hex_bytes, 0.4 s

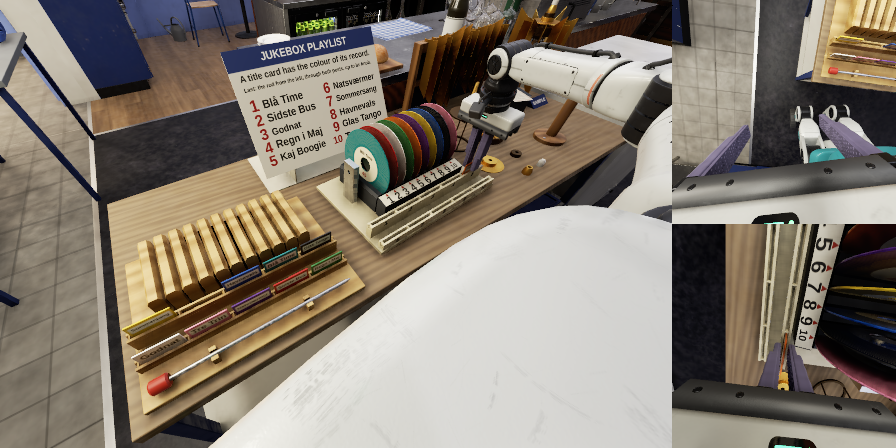R 366 446 611, 11 99 7, -57 0 82, 13. L -343 240 -109, 0 100 0, 68 0 74, 128. Base. Head -41 49. Camera 1302, 0 75 66, 100 0 0

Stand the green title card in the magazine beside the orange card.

7EA7FE75B800800800E68800800800800800800000800800800800800
